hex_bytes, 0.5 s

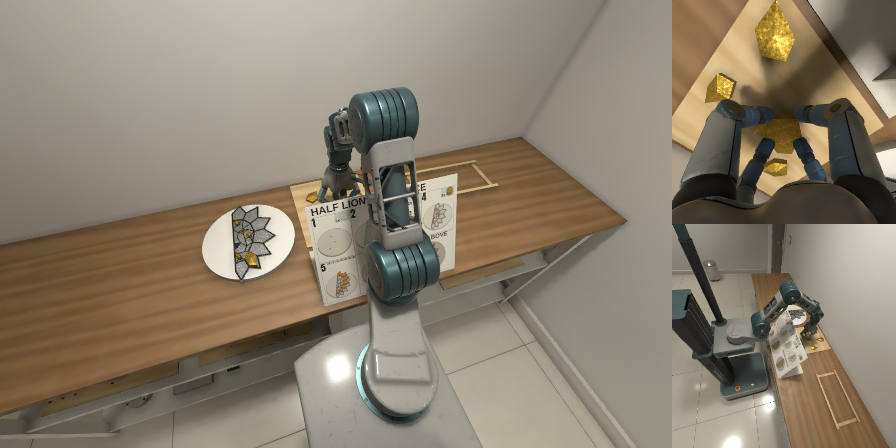R 10 681 624, 1 100 -1, -96 0 -29, 43, tips 0 -31 157, 33 0 157, 0 32 157, -32 0 157. Base. Camera 741, 0 79 62, 100 0 0

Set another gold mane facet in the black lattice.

910B5D73F7FE850C89D2E800800800800800800800800800800800800800800800
